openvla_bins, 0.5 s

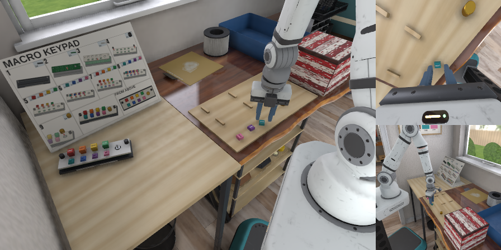R 253 -29 781, 3 71 71, 97 14 -19, 28. Base. Camera 577, -4 -72 -70

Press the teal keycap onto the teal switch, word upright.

128 133 136 128 128 128 65 128 128 128
